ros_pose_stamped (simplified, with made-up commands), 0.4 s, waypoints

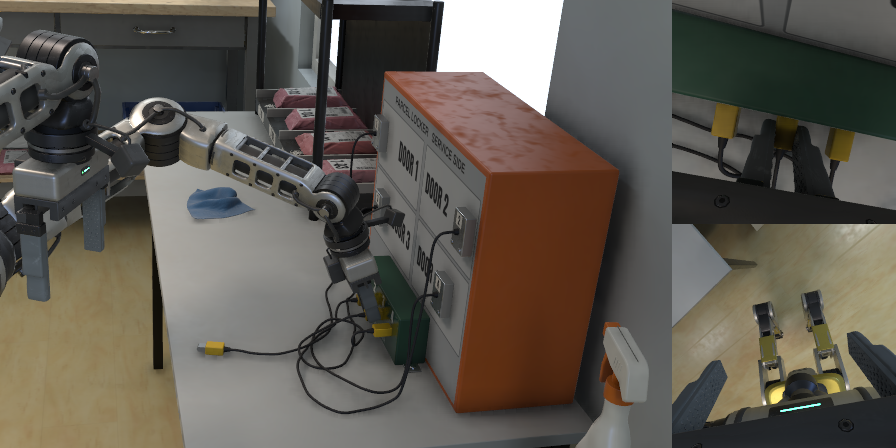R 280 -8 330, 0 0 -100, 0 -100 0, 110. L 526 500 53, 31 16 -94, 45 -89 0, 17. Base. Camera 720 -813 782, -18 90 -40, 97 22 7
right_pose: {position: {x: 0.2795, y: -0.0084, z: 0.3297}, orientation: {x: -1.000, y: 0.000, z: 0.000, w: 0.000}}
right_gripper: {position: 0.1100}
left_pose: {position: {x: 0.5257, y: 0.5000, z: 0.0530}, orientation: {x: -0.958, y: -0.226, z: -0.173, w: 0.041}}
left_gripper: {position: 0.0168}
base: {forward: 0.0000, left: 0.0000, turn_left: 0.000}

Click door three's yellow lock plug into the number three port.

right_pose: {position: {x: 0.2792, y: -0.0086, z: 0.3297}, orientation: {x: -1.000, y: 0.000, z: 0.000, w: 0.000}}
left_pose: {position: {x: 0.5245, y: 0.4989, z: 0.0538}, orientation: {x: -0.958, y: -0.226, z: -0.173, w: 0.041}}
left_gripper: {position: 0.0294}
base: {forward: -0.0004, left: -0.0002, turn_left: 0.000}
